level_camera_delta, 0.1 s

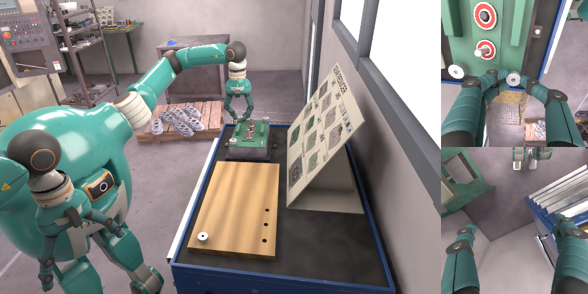R -304 460 388, 0 100 0, 59 0 80, 126, tips 0 -75 146, 12 74 147, -12 74 147. L 31 494 1014, 0 100 0, -99 0 11, 15, tips 0 16 145, 12 -16 146, -12 -15 147. Base. Camera 1534, -4 52 85, 100 8 0

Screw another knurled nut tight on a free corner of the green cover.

R500500500m500500500 L500500500500530500487t500501500i500499500m500499500 B500500500
